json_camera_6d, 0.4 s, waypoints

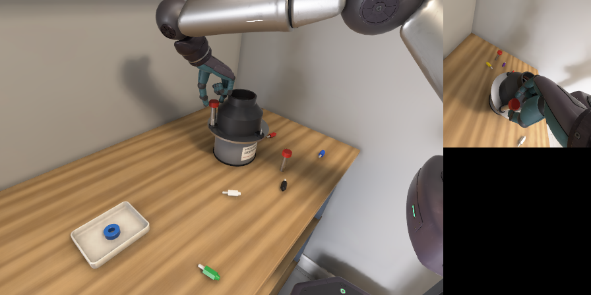R -21 -132 672, -7 80 60, 84 -27 47, 19, tips 15 23 124, 15 71 125, 6 43 74, -10 40 66, -22 39 59. Base. Camera 483, 8 -81 -58
{"arm": {"position": [-0.021, -0.132, 0.672], "rotation": [-0.534, -0.538, 0.652, 0.842, -0.271, 0.466], "gripper": 0.019, "thumb": [0.015, 0.023, 0.124], "index": [0.015, 0.071, 0.125], "middle": [0.006, 0.043, 0.074], "ring": [-0.010, 0.040, 0.066], "little": [-0.022, 0.039, 0.059]}, "base": [0.000, 0.000, 0.000]}

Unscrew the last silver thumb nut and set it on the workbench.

{"arm": {"position": [-0.020, -0.131, 0.671], "rotation": [-0.529, -0.536, 0.658, 0.846, -0.270, 0.460], "gripper": 0.017, "thumb": [0.015, 0.028, 0.124], "index": [0.015, 0.066, 0.125], "middle": [0.006, 0.044, 0.074], "ring": [-0.010, 0.040, 0.066], "little": [-0.021, 0.039, 0.059]}, "base": [0.000, 0.000, 0.000]}
